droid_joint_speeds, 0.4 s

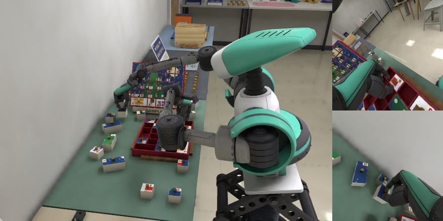R joints 115 59 -120 72 99 -39 7, 657 -408 77, 1 0 -100, 100 9 1, 0, tips 15 35 125, 16 58 126, 7 44 68, -9 41 61, -21 40 55. L joints 91 -16 -88 72 97 -57 -28, 322 -311 83, -1 -2 -100, 35 94 -2, 10, tips 15 -29 124, 15 -65 126, 7 -44 73, -10 -40 66, -21 -39 59. Torso joints 198. Base. Camera 214 1015 826, 13 -88 -46, -99 -15 0

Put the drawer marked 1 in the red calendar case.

[0.07, 0.14, 0.22, 0.03, 0.39, -0.33, -0.85, 1.00, 0.000, 0.000, 0.000, 0.000, 0.000, 0.000, 0.000, 0.000, 0.000, 0.000, 0.000, 0.000, 0.000, 0.000, 0.000, 0.20, 0.36, -0.06, 0.06, -0.16, 0.18, 0.63, 0.90, 0.000, 0.000, 0.000, 0.000, 0.000, 0.000, 0.000, 0.000, 0.000, 0.000, 0.000, 0.000, 0.000, 0.000, 0.000, 0.000, 0.000, 0.000, 0.000]
